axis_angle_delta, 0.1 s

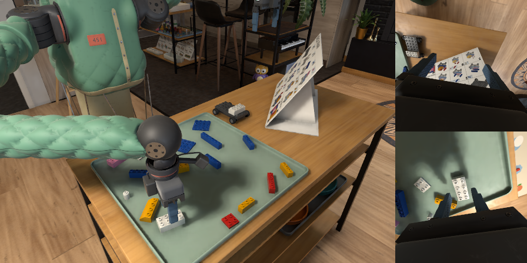R 866 -148 59, 0 0 -100, 98 -18 0, 47. L 438 600 300, 0 0 -100, 0 100 0, 110. Base. Camera 1260 -321 558, -69 46 -55, 57 82 -3

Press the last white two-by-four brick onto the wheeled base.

right position: 0.0 0.0 -1.4; rotation: -0.11 0.09 0.99 0.3
left position: 0.0 0.0 0.0; rotation: 0.73 -0.66 -0.14 0.1
base: 0.0 0.0 0.0
